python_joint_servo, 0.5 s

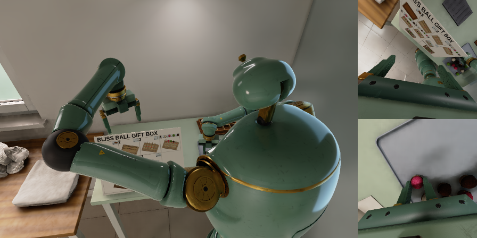R joints 63 36 -89 104 -149 97 84, 390 -145 33, 0 -1 -100, -67 -75 1, 30. L joints 137 51 -112 101 160 -121 88, 425 277 433, 0 0 -100, 0 -100 0, 110. Torso joints 415. Base. Camera -178 433 891, 66 -44 -61, -58 -81 -3
right.servo_j([1.091, 0.623, -1.553, 1.822, -2.595, 1.690, 1.458])
right.gripper.move(0.030)
left.servo_j([2.397, 0.884, -1.954, 1.755, 2.785, -2.109, 1.536])
left.gripper.move(0.110)
torso.move(0.415)
base.move(0.000, 0.000, 0.000)

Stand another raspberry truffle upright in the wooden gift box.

right.servo_j([1.181, 0.692, -1.518, 1.928, -2.544, 1.777, 1.443])
right.gripper.move(0.028)
left.servo_j([2.396, 0.883, -1.954, 1.754, 2.785, -2.109, 1.537])
